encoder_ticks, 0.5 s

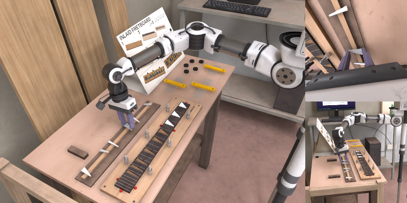R joints 7 96 -102 78 -71 84 -19, 712 314 30, -20 1 -98, 98 -4 -20, 35. Torso joints 618. Base. Camera 175 887 753, 46 -64 -62, -82 -57 -2
2125,3137,892,2931,1245,3003,1827,35,618,0,0,2048

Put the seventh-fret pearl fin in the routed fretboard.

2165,3195,879,3066,1159,2933,1925,35,618,0,0,2048
